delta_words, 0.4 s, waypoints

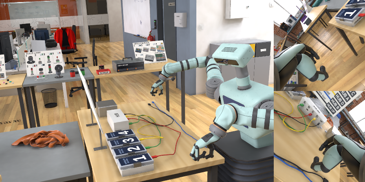R 105 584 1860, 0 100 0, -96 0 -28, 13, tips 14 22 90, 14 57 92, 6 36 62. L 216 564 956, 0 100 0, 96 0 29, 14, tips 14 -21 90, 14 -58 92, 5 -36 63. Base. Camera 696, -2 28 96, 100 5 0

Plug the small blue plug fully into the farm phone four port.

R right 1 up 1 near 2 tipaway 0 close 1t500500500i500500500m500500500 L near 1 close 1t500500501i500500500m500500500 B492446500
